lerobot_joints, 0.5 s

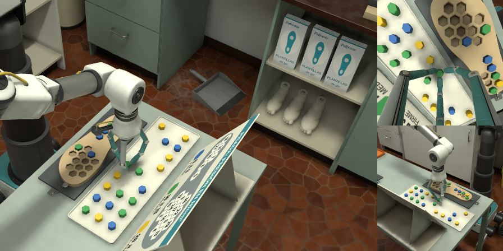R joints 78 28 -117 109 67 -64 -27, 468 -49 22, 0 0 -100, -44 90 0, 22, tips 0 -16 200, 15 9 199, -15 9 199. Torso joints 479. Camera 979 -755 1143, -29 61 -74, 86 51 9
{"j1.pos": 78.2, "j2.pos": 28.3, "j3.pos": -116.8, "j4.pos": 109.1, "j5.pos": 67.4, "j6.pos": -63.9, "j7.pos": -27.2, "grip.pos": 12, "thumb_x.pos": 0.0, "thumb_y.pos": -16.5, "thumb_z.pos": 199.7, "index_x.pos": 15.2, "index_y.pos": 8.8, "index_z.pos": 199.5, "middle_x.pos": -15.5, "middle_y.pos": 8.7, "middle_z.pos": 199.4, "t1.pos": 479.4}

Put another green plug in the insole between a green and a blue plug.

{"j1.pos": 78.0, "j2.pos": 28.2, "j3.pos": -116.9, "j4.pos": 108.9, "j5.pos": 67.0, "j6.pos": -63.8, "j7.pos": -27.1, "grip.pos": 0, "thumb_x.pos": 0.0, "thumb_y.pos": -6.6, "thumb_z.pos": 197.7, "index_x.pos": 5.9, "index_y.pos": 2.8, "index_z.pos": 196.9, "middle_x.pos": -5.7, "middle_y.pos": 3.1, "middle_z.pos": 196.9, "t1.pos": 479.4}
